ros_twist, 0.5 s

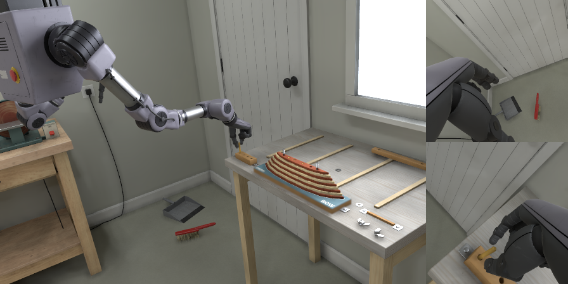R 655 -258 71, 0 0 -100, 100 -8 0, 11, tips 14 28 125, 22 65 126, 5 44 74, -11 40 66, -27 38 59. L 459 354 294, 1 0 -100, -100 1 -1, 96, tips 15 12 123, 26 -105 124, 5 -106 125, -16 -106 122, -39 -100 104. Base. Camera -502 -1165 661, 69 63 -36, 64 -76 -13

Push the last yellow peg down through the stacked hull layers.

right_twist: {linear: {x: 0.000, y: 0.000, z: 0.000}, angular: {x: 0.00, y: 0.00, z: 0.00}}
right_gripper: {position: 0.000}
right_thumb: {thumb_x: 0.001, thumb_y: 0.018, thumb_z: 0.000}
right_index: {index_x: -0.001, index_y: -0.017, index_z: 0.000}
right_middle: {middle_x: 0.000, middle_y: 0.000, middle_z: 0.000}
right_ring: {ring_x: 0.000, ring_y: 0.000, ring_z: 0.000}
right_little: {little_x: 0.000, little_y: 0.000, little_z: 0.000}
left_twist: {linear: {x: 0.000, y: 0.000, z: 0.000}, angular: {x: 0.00, y: 0.00, z: 0.00}}
left_gripper: {position: 0.096}
left_thumb: {thumb_x: 0.000, thumb_y: 0.000, thumb_z: 0.000}
left_index: {index_x: 0.000, index_y: 0.000, index_z: 0.000}
left_middle: {middle_x: 0.000, middle_y: 0.000, middle_z: 0.000}
left_ring: {ring_x: 0.000, ring_y: 0.000, ring_z: 0.000}
left_little: {little_x: 0.000, little_y: 0.000, little_z: 0.000}
cmd_vel: {linear: {x: 0.000, y: 0.000}, angular: {z: 0.000}}
